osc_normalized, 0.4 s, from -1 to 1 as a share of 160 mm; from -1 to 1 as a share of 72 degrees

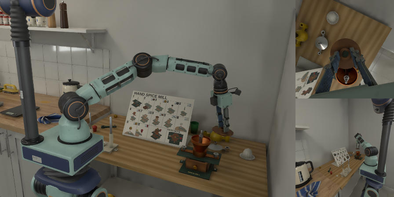R 434 -586 227, 16 -16 -97, -76 -65 -2, 36. Base. Camera -758 -688 706, 88 38 -29, 41 -91 3

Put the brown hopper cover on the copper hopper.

[-0.032, 0.044, 0.054, 0.005, 0.005, 0.007, 1.00, 0.000, 0.000, 0.000]
